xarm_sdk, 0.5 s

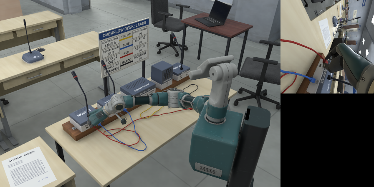R 712 -119 115, 57 -24 -79, 38 92 -1, 4, tips 15 32 124, 16 57 126, 7 45 63, -10 43 56, -22 41 51. Base. Camera -28 891 1128, 34 -77 -55, -91 -41 0
arm.set_servo_cartesian([712.4, -119.0, 114.8, -179.3, 38.2, 157.8])
arm.set_gripper_position(34)
arm.move_thumb(14.8, 32.2, 124.1)
arm.move_index(15.9, 56.8, 125.5)
arm.move_middle(6.7, 45.3, 62.5)
arm.move_ring(-10.0, 42.7, 56.0)
arm.move_little(-21.7, 41.4, 50.9)
base.move(0.0, 0.0, 0.0)

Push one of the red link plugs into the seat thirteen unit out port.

arm.set_servo_cartesian([729.0, -123.8, 68.9, -183.0, 35.9, 154.4])
arm.set_gripper_position(0)
arm.move_thumb(17.7, 57.5, 114.4)
arm.move_index(20.6, 33.3, 114.6)
arm.move_middle(6.7, 45.2, 62.3)
arm.move_ring(-10.3, 42.4, 56.2)
arm.move_little(-21.1, 41.0, 51.7)
